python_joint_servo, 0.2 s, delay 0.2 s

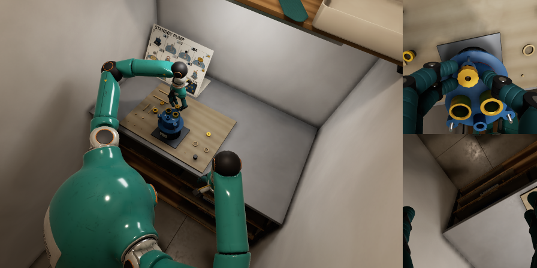R joints -5 140 77 104 -39 104 154, 325 -180 358, 0 0 -100, 0 100 0, 126, tips 0 -75 146, 12 74 147, -12 74 147. L joints 107 94 -64 104 -74 99 -36, 467 357 185, 0 0 -100, 26 -96 0, 27, tips 0 22 146, 12 -21 146, -12 -21 147. Torso joints 400. Base. Camera 72 -377 1145, 36 45 -82, 87 -49 11
right.servo_j([-0.093, 2.449, 1.336, 1.815, -0.676, 1.813, 2.690])
right.gripper.move(0.126)
right.move_thumb(0.000, -0.075, 0.146)
right.move_index(0.012, 0.074, 0.147)
right.move_middle(-0.012, 0.074, 0.147)
left.servo_j([1.866, 1.634, -1.126, 1.821, -1.284, 1.735, -0.636])
left.gripper.move(0.027)
left.move_thumb(0.000, 0.022, 0.146)
left.move_index(0.012, -0.021, 0.146)
left.move_middle(-0.012, -0.021, 0.147)
torso.move(0.400)
base.move(0.000, 0.000, 0.000)

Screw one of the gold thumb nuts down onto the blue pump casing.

right.servo_j([-0.092, 2.449, 1.336, 1.814, -0.675, 1.814, 2.690])
left.servo_j([1.927, 1.640, -1.201, 1.816, -1.277, 1.716, 0.323])
left.move_thumb(0.000, 0.023, 0.146)
left.move_index(0.012, -0.022, 0.146)
